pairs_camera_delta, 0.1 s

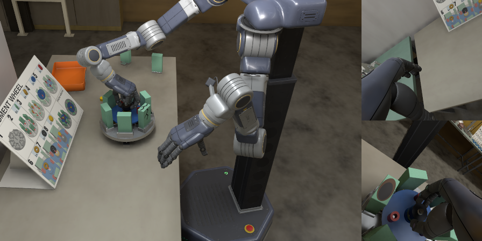R -206 -61 1395, -4 76 64, 100 6 0, 30, tips 17 23 124, 24 68 125, 6 68 125, -10 43 56, -22 42 51. L 7 93 998, -4 76 64, 98 -11 19, 96, tips 15 12 123, 21 -106 124, 4 -106 125, -13 -107 122, -28 -104 102. Base. Camera 987, 4 -76 -64

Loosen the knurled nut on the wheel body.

R: position x=+0 y=+1 z=+0 rotation rx=+0.4 ry=-3.3 rz=-3.5 grip=-15 thumb thumb_x=-2 thumb_y=+22 thumb_z=-6 index index_x=-1 index_y=-10 index_z=-3 middle middle_x=+0 middle_y=-9 middle_z=-3 ring ring_x=+0 ring_y=+0 ring_z=+0 little little_x=+0 little_y=+0 little_z=+0 | L: position x=+0 y=+1 z=+0 rotation rx=+0.1 ry=+0.0 rz=+0.0 | base forward=+0 left=+0 turn_left=+0.0
